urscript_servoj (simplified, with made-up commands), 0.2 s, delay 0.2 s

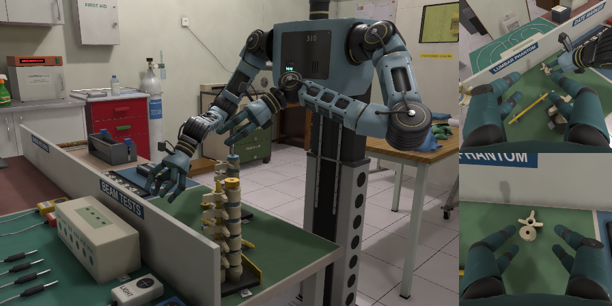R joints 20 23 -42 91 5 -57 129, 578 -131 88, 66 7 -74, 11 -99 0, 57, tips 19 -36 131, 19 36 131, -19 36 131, -19 -37 131. L joints 31 39 -61 135 5 -71 129, 454 25 267, 75 -37 -56, -54 -82 -18, 44, tips 19 30 131, 19 -30 131, -19 -30 131, -19 30 131. Torso joints 817. Base. Camera 1064 781 484, -61 -74 -26, -77 64 0
right: servoj([0.3574, 0.3968, -0.7300, 1.5834, 0.0895, -0.9947, 2.2578])
right: rq_move(126)
right: set_thumb([0.019, -0.036, 0.131])
right: set_index([0.019, 0.036, 0.131])
right: set_middle([-0.019, 0.036, 0.131])
right: set_ring([-0.019, -0.037, 0.131])
left: servoj([0.5390, 0.6798, -1.0711, 2.3475, 0.0884, -1.2337, 2.2510])
left: rq_move(154)
left: set_thumb([0.019, 0.030, 0.131])
left: set_index([0.019, -0.030, 0.131])
left: set_middle([-0.019, -0.030, 0.131])
left: set_ring([-0.019, 0.030, 0.131])
set_torso([0.817])
set_base([0.000, 0.000, 0.0000])

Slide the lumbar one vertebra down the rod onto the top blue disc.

right: servoj([0.3821, 0.3047, -0.7272, 1.4989, -0.0116, -1.0256, 2.3417])
right: rq_move(124)
right: set_thumb([0.019, -0.037, 0.131])
right: set_index([0.019, 0.037, 0.131])
right: set_middle([-0.019, 0.037, 0.131])
left: servoj([0.6350, 0.8770, -1.1279, 2.2355, 0.3655, -1.1415, 1.8330])
left: set_thumb([0.019, 0.031, 0.131])
left: set_ring([-0.019, 0.029, 0.131])
set_base([0.000, 0.000, -0.0002])
